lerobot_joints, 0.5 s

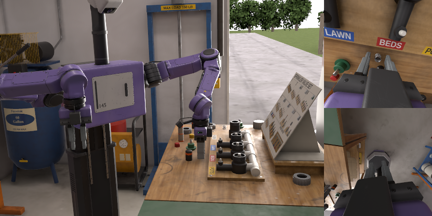R joints 144 78 48 127 -37 -115 113, 390 -310 187, 0 0 -100, -50 -86 0, 23. L joints 115 55 46 122 -68 -75 123, 415 223 15, 0 0 -100, 65 -76 0, 43. Torso joints 752. Base. Camera 1395 -799 553, -75 62 -23, 65 76 -4
{"right_j1.pos": 144.4, "right_j2.pos": 78.1, "right_j3.pos": 48.0, "right_j4.pos": 126.5, "right_j5.pos": -37.3, "right_j6.pos": -114.7, "right_j7.pos": 113.3, "right_grip.pos": 25, "left_j1.pos": 115.4, "left_j2.pos": 55.1, "left_j3.pos": 46.3, "left_j4.pos": 122.1, "left_j5.pos": -68.4, "left_j6.pos": -75.1, "left_j7.pos": 123.0, "left_grip.pos": 46, "t1.pos": 752.4, "forward.pos": 0.0, "left.pos": 0.0, "turn_left.pos": 0.0}

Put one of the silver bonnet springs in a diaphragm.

{"right_j1.pos": 144.4, "right_j2.pos": 78.1, "right_j3.pos": 48.0, "right_j4.pos": 126.5, "right_j5.pos": -37.3, "right_j6.pos": -114.7, "right_j7.pos": 113.3, "right_grip.pos": 25, "left_j1.pos": 116.0, "left_j2.pos": 55.2, "left_j3.pos": 46.4, "left_j4.pos": 122.3, "left_j5.pos": -67.7, "left_j6.pos": -75.6, "left_j7.pos": 123.0, "left_grip.pos": 1, "t1.pos": 752.4, "forward.pos": 0.0, "left.pos": 0.0, "turn_left.pos": 0.0}
